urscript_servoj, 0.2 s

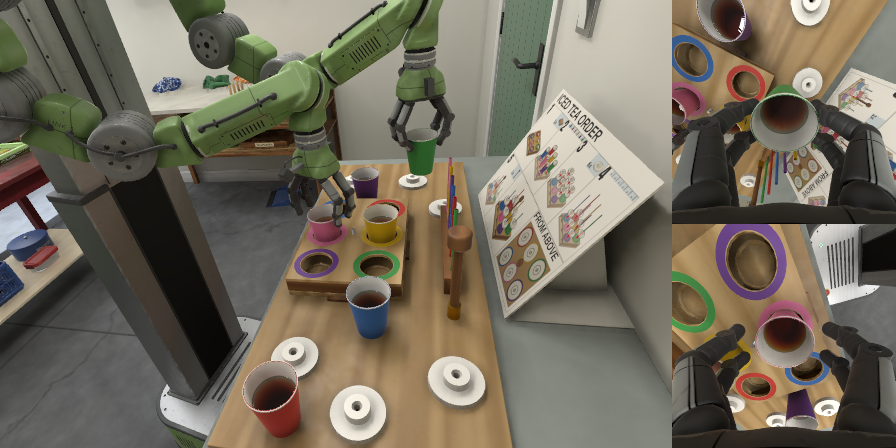R joints -37 -16 58 61 133 129 5, 403 43 117, 0 0 -100, -97 25 0, 86, tips 19 -51 147, 18 51 147, -18 52 147, -18 -51 146. L joints 2 19 30 70 71 -161 -76, 576 214 211, 1 1 -100, 82 58 2, 54, tips 19 35 146, 18 -34 146, -18 -32 146, -18 33 146. Torso joints 810. Base. Camera 718 -547 524, -37 75 -55, 92 36 -12
servoj([-0.6434, -0.2781, 1.0197, 1.0606, 2.3299, 2.2537, 0.0887]) # right
rq_move(82) # right
set_thumb([0.019, -0.051, 0.147]) # right
set_index([0.018, 0.051, 0.147]) # right
set_middle([-0.018, 0.052, 0.147]) # right
set_ring([-0.018, -0.051, 0.146]) # right
servoj([0.0270, 0.3250, 0.5169, 1.2208, 1.2315, -2.8024, -1.3188]) # left
rq_move(147) # left
set_thumb([0.019, 0.035, 0.146]) # left
set_index([0.018, -0.034, 0.146]) # left
set_middle([-0.018, -0.032, 0.146]) # left
set_ring([-0.018, 0.033, 0.146]) # left
set_torso([0.810])
set_base([0.000, 0.000, 0.0000])

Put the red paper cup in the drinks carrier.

servoj([-0.5933, -0.2815, 0.9803, 1.1596, 2.2627, 2.3548, -0.0288]) # right
rq_move(81) # right
set_index([0.018, 0.051, 0.146]) # right
servoj([-0.0859, 0.2218, 0.6758, 1.1482, 1.2198, -2.7836, -1.2210]) # left
rq_move(176) # left
set_thumb([0.019, 0.025, 0.144]) # left
set_index([0.018, -0.019, 0.143]) # left
set_middle([-0.018, -0.018, 0.144]) # left
set_ring([-0.018, 0.018, 0.143]) # left
set_torso([0.818])
set_base([0.000, 0.000, -0.0002])
